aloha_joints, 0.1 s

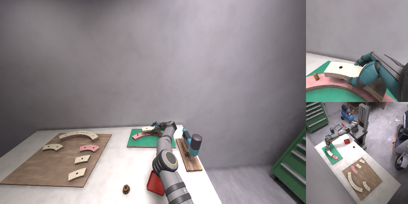R joints 155 -74 116 57 121 60 -29, 720 112 82, 10 70 -71, 99 -8 6, 38, tips 13 15 104, 18 65 105, 4 65 105. Torso joints 466. Base. Camera 32 152 670, 90 -6 -44, -7 -100 0
[2.699, -1.286, 2.030, 0.993, 2.120, 1.044, -0.509, 0.47, 0.013, 0.015, 0.104, 0.018, 0.065, 0.105, 0.004, 0.065, 0.105, 0.466, 0.000, 0.000, 0.000]

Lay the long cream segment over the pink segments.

[2.696, -1.291, 2.034, 1.000, 2.128, 1.042, -0.528, 0.28, 0.017, 0.045, 0.095, 0.017, 0.045, 0.100, 0.004, 0.055, 0.102, 0.466, 0.000, 0.000, 0.000]
